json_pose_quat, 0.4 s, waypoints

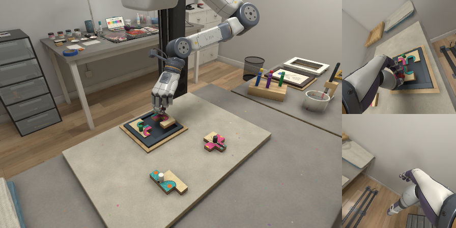R 557 28 578, 0 0 -100, 100 0 0, 96, tips 15 -12 123, 21 106 124, 4 106 125, -13 107 122, -28 104 102. L 310 412 88, 0 0 -100, -95 -33 -1, 6, tips 14 -36 124, 24 -59 125, 6 -55 125, -10 -43 56, -22 -42 51. Camera 702 919 509, -54 -62 -57, -75 66 -2
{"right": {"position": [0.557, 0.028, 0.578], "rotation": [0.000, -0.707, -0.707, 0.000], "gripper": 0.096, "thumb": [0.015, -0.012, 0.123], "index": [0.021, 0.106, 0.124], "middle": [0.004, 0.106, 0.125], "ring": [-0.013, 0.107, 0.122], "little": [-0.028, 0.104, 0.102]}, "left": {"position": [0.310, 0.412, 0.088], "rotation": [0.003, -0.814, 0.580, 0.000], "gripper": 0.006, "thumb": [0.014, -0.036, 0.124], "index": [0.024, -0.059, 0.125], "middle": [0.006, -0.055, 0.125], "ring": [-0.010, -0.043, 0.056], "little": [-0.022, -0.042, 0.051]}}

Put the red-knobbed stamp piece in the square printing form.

{"right": {"position": [0.558, 0.029, 0.578]}, "left": {"position": [0.303, 0.412, 0.079], "rotation": [0.000, -0.794, 0.608, 0.000], "gripper": 0.000, "thumb": [0.015, -0.043, 0.122], "index": [0.023, -0.052, 0.123], "middle": [0.006, -0.052, 0.124], "little": [-0.021, -0.041, 0.051]}}
